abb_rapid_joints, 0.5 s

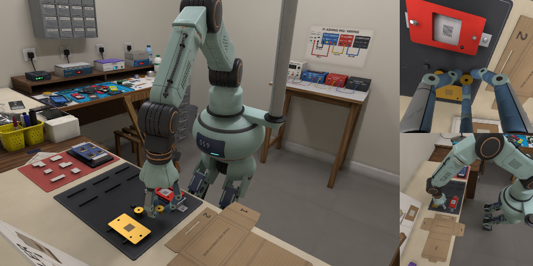R joints -17 41 86 -4 45 -54, 524 162 39, 0 0 -100, 29 96 0, 20, tips 0 -18 146, 16 9 146, -16 9 146. Torso joints 255. Base. Camera 929 559 514, -75 -52 -41, -59 80 6
MoveAbsJ [-16.5,41.0,86.2,-3.8,44.5,-54.0], vmax, fine, tool0;
g_MoveTo 20.2;
Set_thumb [0.0,-17.8,145.9];
Set_index [15.8,8.7,146.0];
Set_middle [-15.9,9.4,146.0];
Set_torso [255.0];
Set_base [0.0,0.0,0.0];

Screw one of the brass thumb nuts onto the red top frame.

MoveAbsJ [-16.9,38.4,88.1,-3.8,45.1,-75.4], vmax, fine, tool0;
g_MoveTo 5.3;
Set_thumb [0.0,-10.1,142.2];
Set_index [6.1,3.3,141.4];
Set_middle [-6.2,3.7,141.4];
Set_base [-0.1,-0.2,0.0];
